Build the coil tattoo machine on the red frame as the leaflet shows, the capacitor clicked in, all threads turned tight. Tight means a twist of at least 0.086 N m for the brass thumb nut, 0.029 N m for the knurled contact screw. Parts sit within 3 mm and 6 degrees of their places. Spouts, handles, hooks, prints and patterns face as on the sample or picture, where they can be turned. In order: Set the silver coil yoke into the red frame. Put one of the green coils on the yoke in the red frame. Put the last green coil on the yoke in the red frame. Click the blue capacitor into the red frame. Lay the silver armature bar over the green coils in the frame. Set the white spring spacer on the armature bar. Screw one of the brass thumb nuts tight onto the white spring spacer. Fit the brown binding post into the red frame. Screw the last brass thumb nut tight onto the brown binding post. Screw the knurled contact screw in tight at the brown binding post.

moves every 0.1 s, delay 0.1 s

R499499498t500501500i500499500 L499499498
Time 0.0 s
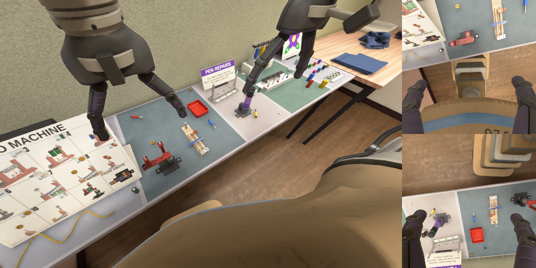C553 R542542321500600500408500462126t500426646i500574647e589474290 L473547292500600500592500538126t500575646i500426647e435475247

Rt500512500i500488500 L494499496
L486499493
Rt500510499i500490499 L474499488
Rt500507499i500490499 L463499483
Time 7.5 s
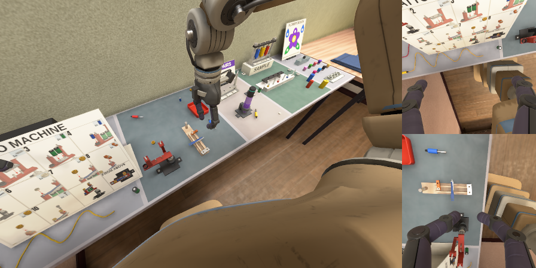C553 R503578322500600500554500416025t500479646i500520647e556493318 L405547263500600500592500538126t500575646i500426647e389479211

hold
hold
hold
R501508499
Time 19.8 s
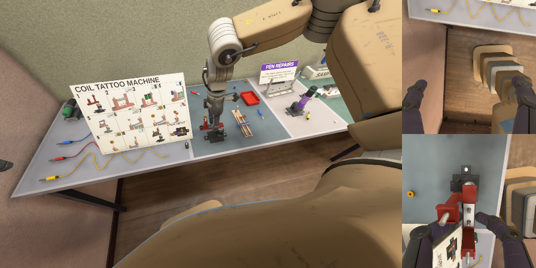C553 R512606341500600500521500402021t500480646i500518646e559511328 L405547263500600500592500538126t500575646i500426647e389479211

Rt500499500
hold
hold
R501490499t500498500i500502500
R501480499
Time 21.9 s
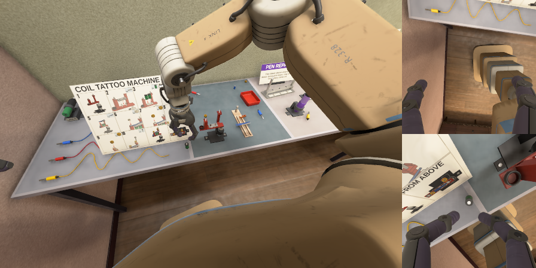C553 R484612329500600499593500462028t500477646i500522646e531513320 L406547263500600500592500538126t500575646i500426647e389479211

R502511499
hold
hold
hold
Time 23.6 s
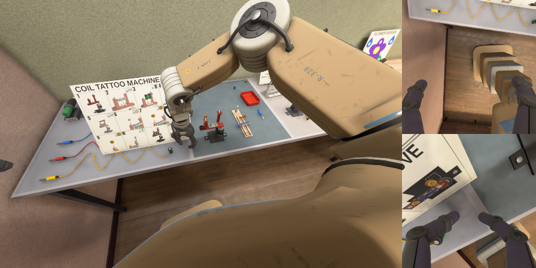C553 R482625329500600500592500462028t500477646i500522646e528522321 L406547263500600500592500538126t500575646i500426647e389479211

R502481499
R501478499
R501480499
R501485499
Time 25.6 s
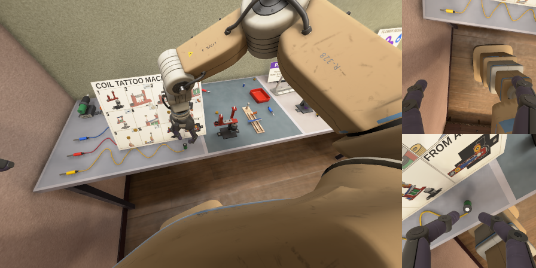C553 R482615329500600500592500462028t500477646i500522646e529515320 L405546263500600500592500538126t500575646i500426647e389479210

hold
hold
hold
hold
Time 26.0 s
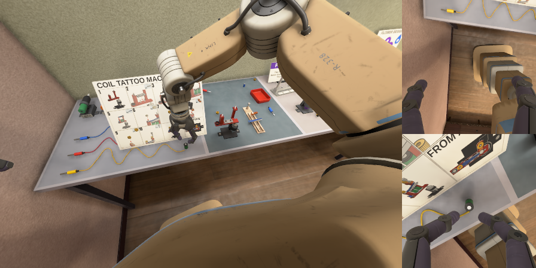C553 R483615329500600500592500462028t500477646i500522646e530515321 L406547263500600500592500538126t500575646i500426647e389479211

hold
R501504499500499500500
R502510500
R502516500500499500500
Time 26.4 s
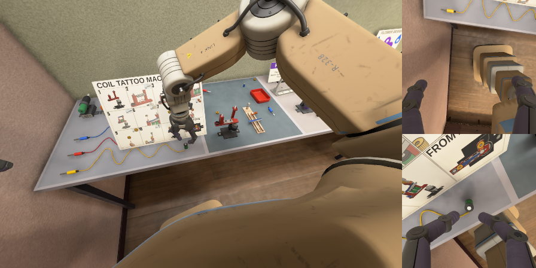C553 R483618329500600500593500463028t500477646i500522646e529517321 L406547263500600500592500538126t500575646i500426647e389479211

R501519500
R501517499
R501512499
R502506499
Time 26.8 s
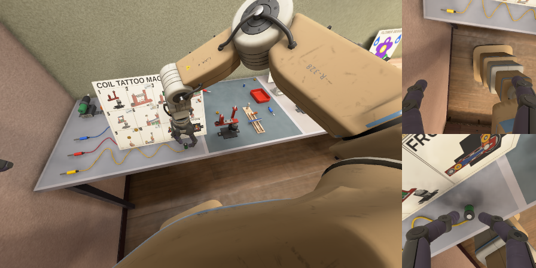C553 R483625329500600499593500463028t500477646i500522646e528522321 L406547263500600500592500538126t500575646i500426647e389479211

hold
hold
R501499499
Rt500505500i500496500
hold
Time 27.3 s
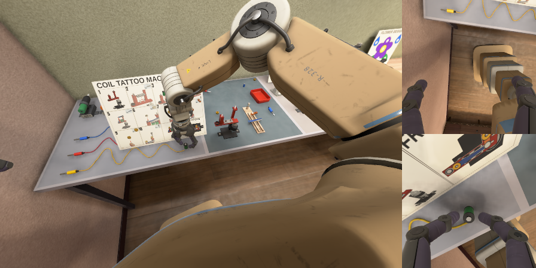C553 R483625329500600500593500463026t500479646i500521646e527522321 L406547263500600500592500538126t500575646i500426647e389479211

Rt500505500i500496500
Rt500505500i500496500
Rt500505500i500496500
Rt500505500i500496500
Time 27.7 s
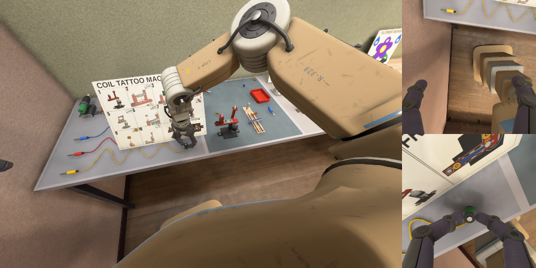C553 R483625329500600500593500463015t500485646i500517647e528522321 L406547263500600500592500538126t500575646i500426647e389479211

Rt500501499i500497499
Rt500505498i500491497
Rt500509496i500485494
Rt500510496i500485494
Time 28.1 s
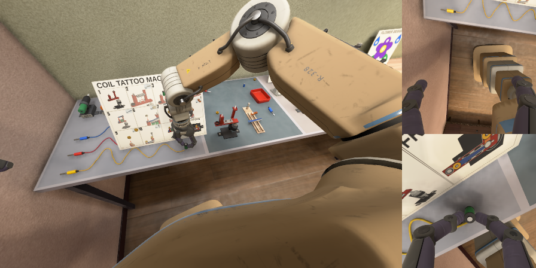C553 R483625329500600500593500463012t500486646i500515646e528522321 L406547263500600500592500538126t500575646i500426647e389479211

Rt500511496i500484494
Ri500485494
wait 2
R501490500
R501480500
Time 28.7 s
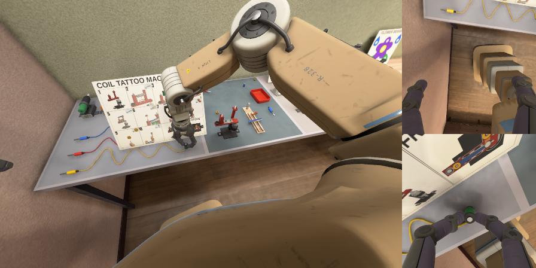C553 R483625329500600500593500463011t500487646i500515646e528522321 L406547263500600500592500538126t500575646i500426647e389479211

R501466499
R502456499
R502447499
R504447500500502500500
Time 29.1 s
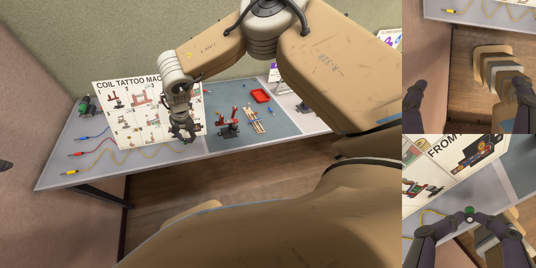C553 R483611329500600500593500463011t500487646i500515646e531511320 L406547263500600500592500538126t500575646i500426647e389479211

R511448503500506500500
R521453507500510499500
R534463512500511499500
R544474516499511500500
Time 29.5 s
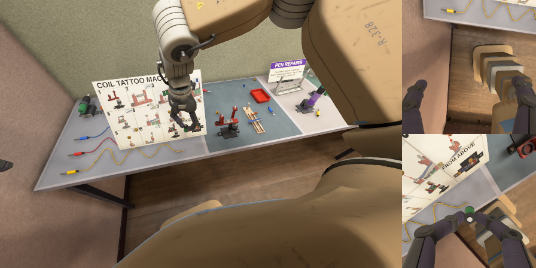C553 R488591331500600501589500454011t500487646i500515646e541499319 L406547263500600500592500538126t500575646i500426647e389479211

R549479518499510500500
R549481517500510500500
R549481517500510499500
R548481517500510499500
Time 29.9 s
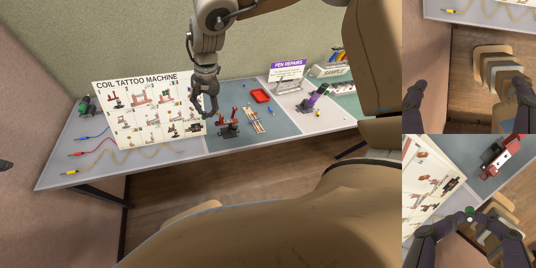C553 R507582338499600500581501442011t500487646i500515646e560495320 L405547263500600500592500538126t500575646i500426647e389479211

R548482518500510499500
R547486517500511499500
R539504514500512499500
R529523510500512500500
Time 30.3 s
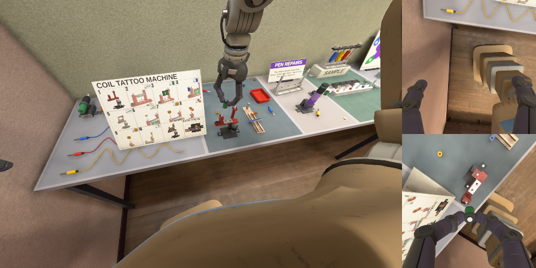C553 R526576346500600500571500430011t500487646i500515646e574494319 L405547263500600500592500538126t500575646i500426647e389479211

R515537505500507500500
R505539501
R500532498
R500522498
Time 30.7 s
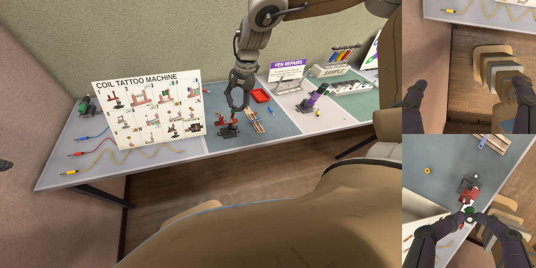C553 R532591348500600500565500424011t500487646i500515646e577503324 L405546263500600500592500538126t500575646i500426647e389479211

R500510498
R500503499
R500499499
hold
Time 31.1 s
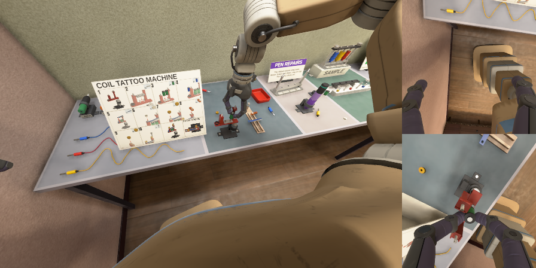C553 R532596348500600500565500424011t500487646i500515646e577505324 L405547263500600500592500538126t500575646i500426647e389479211

hold
hold
hold
R500498499
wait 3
R499500498
R499502498
R499503498
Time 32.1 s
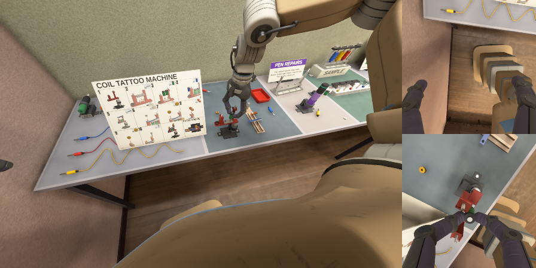C553 R531596348500600500565500424011t500487646i500515646e576505325 L405547263500600500592500538126t500575646i500426647e389479211

R500503499
R500503499
R500502499
R501502499
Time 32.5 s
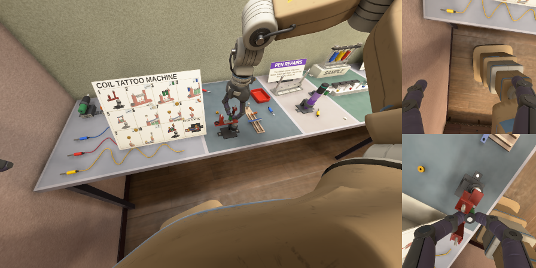C553 R531598347500600500565500424011t500487646i500515646e576506325 L405547263500600500592500538126t500575646i500426647e389479211

R501502499
hold
R500501499
R500502499
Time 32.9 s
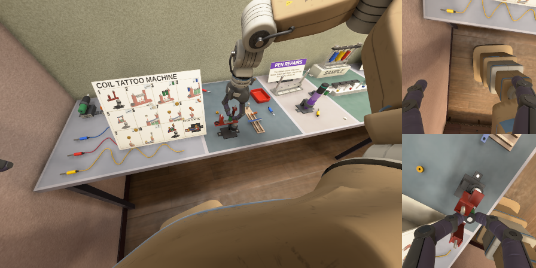C553 R531599348500600500565500424011t500487646i500515646e576507325 L405546263500600500592500538126t500575646i500426647e389479211

hold
R501500499
hold
hold
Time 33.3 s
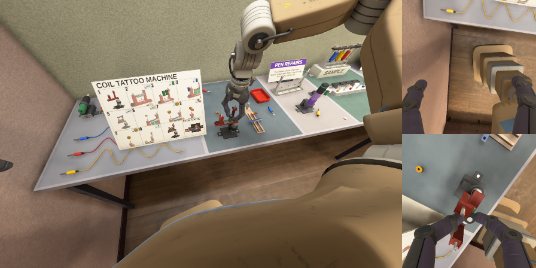C553 R531600348500600500565500424011t500487646i500515646e576507326 L405547263500600500592500538126t500575646i500426647e389479211

hold
Rt500505498i500492497
Rt500501500i500499500
Rt500498500i500502500
Rt500496500i500504500
Rt500493500i500505500
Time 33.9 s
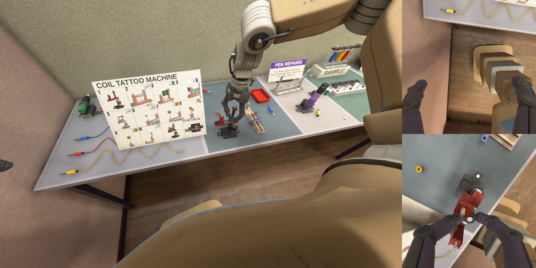C553 R531600348500600500565500424017t500484646i500517646e576507326 L405547263500600500592500538126t500575646i500426647e389479211

Rt500494500
Ri500502500
Rt500499500
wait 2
R500490498
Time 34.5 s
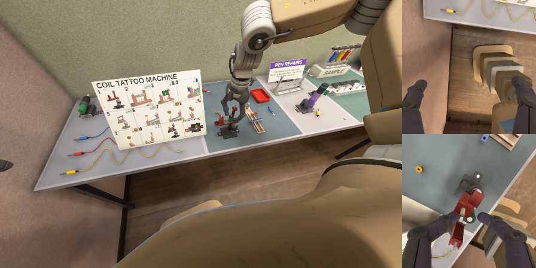C553 R531600348500600500565500424026t500478646i500521646e576507326 L405547263500600500592500538126t500575646i500426647e389479211

R500480498
R500469499
R500462499
R501465499
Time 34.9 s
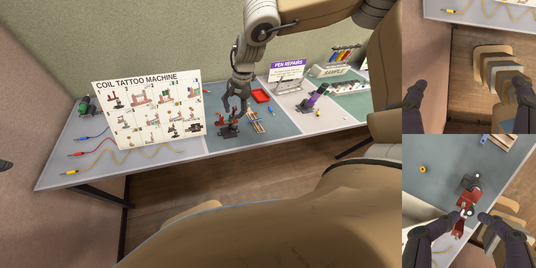C553 R531591347500600500565500424026t500478646i500521646e577501323 L405546263500600500592500538126t500575646i500426647e389479211

R501476499
R500487499
hold
hold
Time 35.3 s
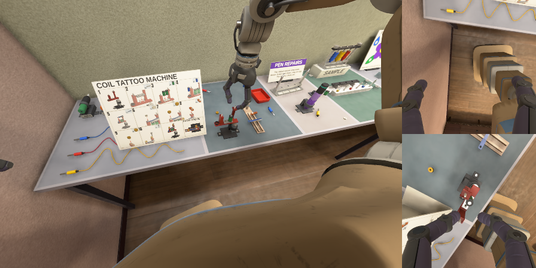C553 R531583348500600500565500424026t500478646i500521646e577498321 L405547263500600500592500538126t500575646i500426647e389479211

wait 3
R501499499
hold
hold
B500499500
B500494500
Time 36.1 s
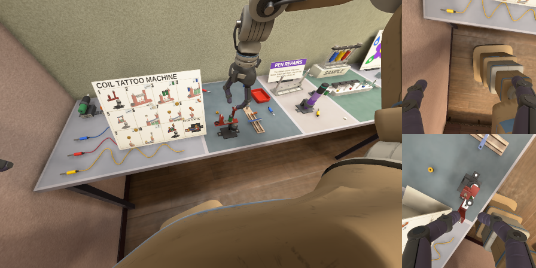C553 R531583348500600500565500424026t500478646i500521646e577498321 L405547263500600500592500538126t500575646i500426647e389479211

B500487500
B501480500
R504500500500501500500 B501474500
B501468500
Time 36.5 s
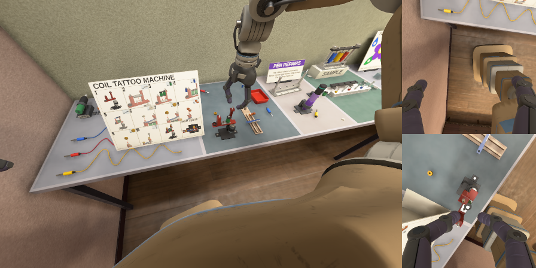C553 R531583348500600500565500424026t500478646i500521646e579498322 L406547263500600500592500538126t500575646i500426647e391479212

R501499499500500500500 B501461500
B501455499
B501449499
B501445499
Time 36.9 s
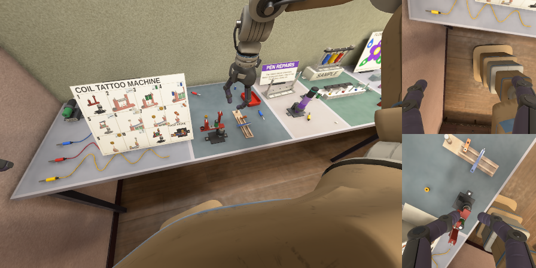C553 R531583348500600500565500424026t500478646i500521646e580498322 L406547263500600500592500538126t500575646i500426647e392479212

B501439500
B502436500
B502432500
B502428499
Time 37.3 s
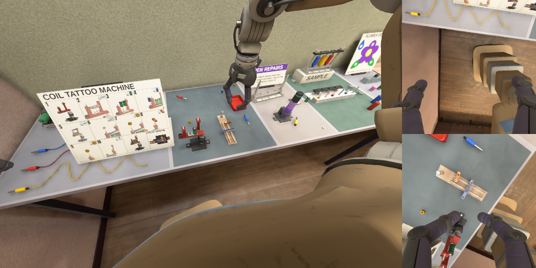C553 R531583348500600500565500424026t500478646i500521646e580498323 L405547263500600500592500538126t500575646i500426647e392479212

B501426499
B502425499
B502424499
B502422500
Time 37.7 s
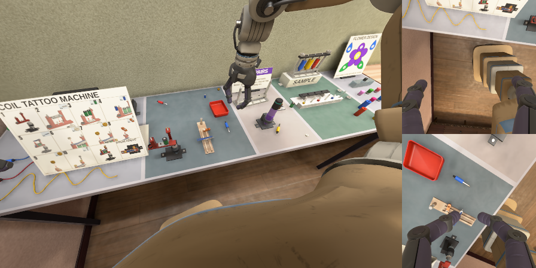C553 R531583348500600500565500424026t500478646i500521646e580498323 L405546263500600500592500538126t500575646i500426647e392479213

B502423500
B502423499
B502424499
B501425499
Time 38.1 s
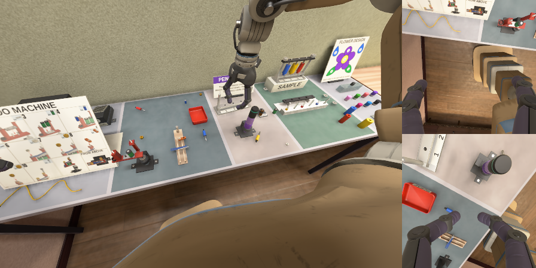C553 R531583348500600500565500424026t500478646i500521646e581498323 L405547263500600500592500538126t500575646i500426647e393479212

B501430500
B502432500
B502436500
B501440499
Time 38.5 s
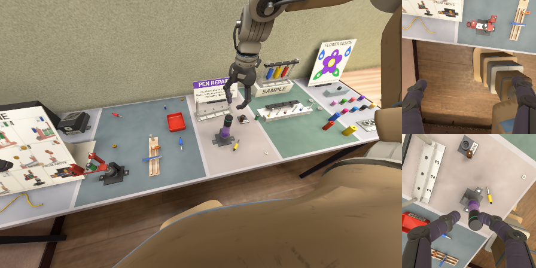C553 R531583348500600500565500424026t500478646i500521646e579498322 L405546263500600500592500538126t500575646i500426647e391479212

B501445499
B501451499
B501456500
B501463500
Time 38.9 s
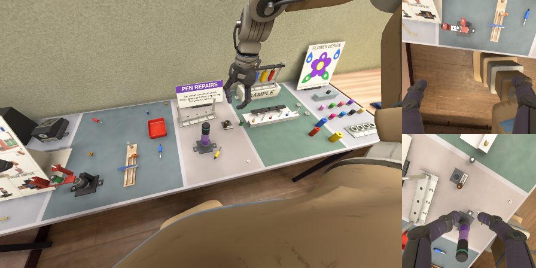C553 R531583347500600500565500424026t500478646i500521646e578498322 L405546263500600500592500538126t500575646i500426647e390479211

B501468500
B501475500
B501482500
B500489500
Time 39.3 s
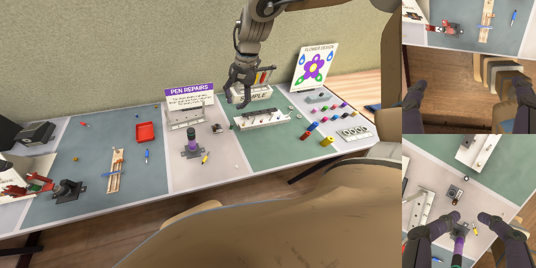C553 R531583347500600500565500424026t500478646i500521646e577498321 L405546263500600500592500538126t500575646i500426647e389479211

hold
hold
hold
hold
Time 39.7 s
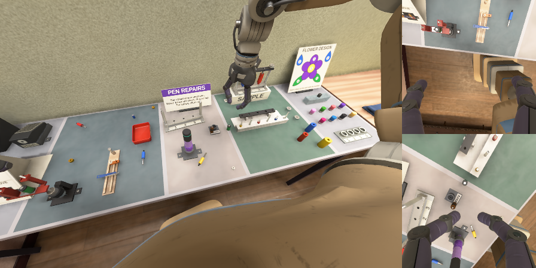C553 R531583347500600500565500424026t500478646i500521646e577498321 L405547263500600500592500538126t500575646i500426647e389479211

hold
hold
hold
hold
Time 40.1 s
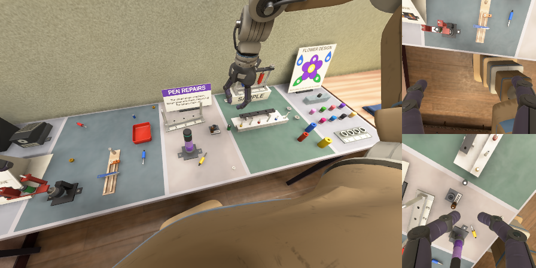C553 R531583348500600500565500424026t500478646i500521646e577498321 L405546263500600500592500538126t500575646i500426647e389479211

R503500504500506500500t500499500i500501500
R506501510500512500500
R508507515500521500500
R509513516500527500500
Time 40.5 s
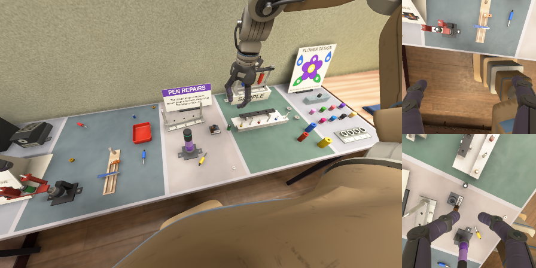C553 R533584351500600500552500415027t500478646i500522646e577500322 L405547263500600500592500538126t500575646i500426647e389479211

R507523513500531500500
R505530508501529500500
R502536503501518500500
R501541500
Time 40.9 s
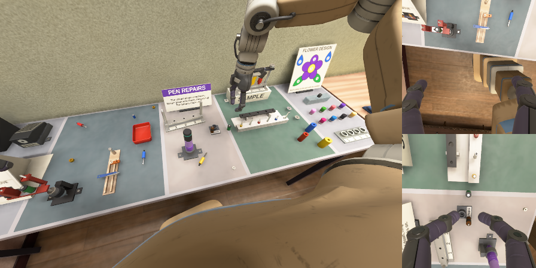C553 R535596356500600500517500401028t500478646i500522646e577509326 L405546263500600500592500538126t500575646i500426647e389479211

R500542498
R500539498
R500531499
R500520499
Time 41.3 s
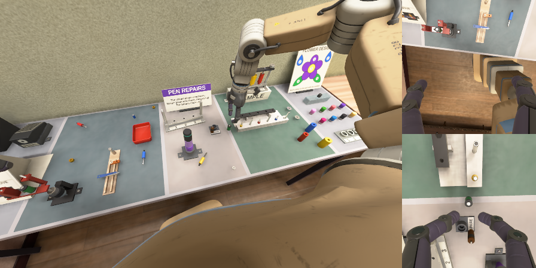C553 R535612355500600499516499401028t500478646i500522646e576518329 L405546263500600500592500538126t500575646i500426647e389479210

R501510499
Re501506501
hold
hold
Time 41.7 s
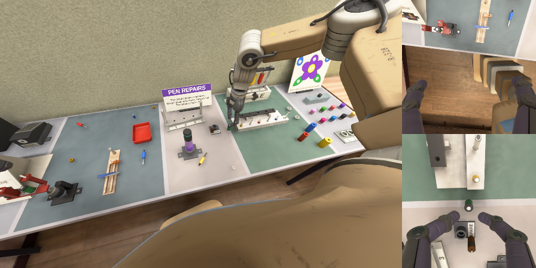C553 R535615355500600500517500401028t500478646i500522646e576520330 L405546263500600500592500538126t500575646i500426647e389479210

R500503499
R500509499
R500516499500501500500
R501520499
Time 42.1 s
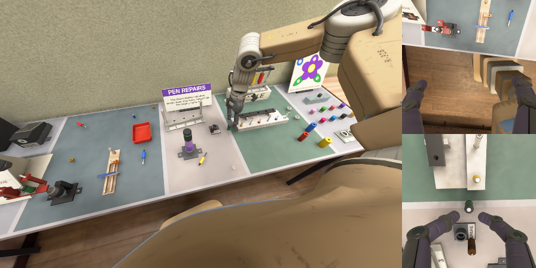C553 R535619356500600500516500401028t500478646i500522646e575523330 L405546263500600500592500538126t500575646i500426647e389479211

R501517499
R501512499
R500506499
R500501499
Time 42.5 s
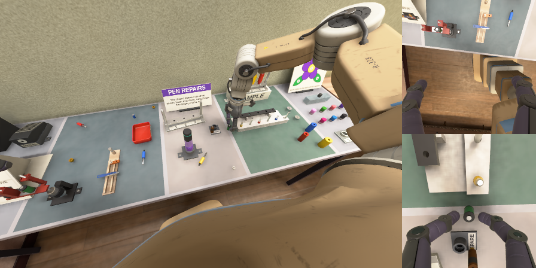C553 R535625355500600500516500401028t500478646i500522646e574526331 L405546263500600500592500538126t500575646i500426647e389479210

hold
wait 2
Rt500505500i500495500
hold
Rt500505500i500495500
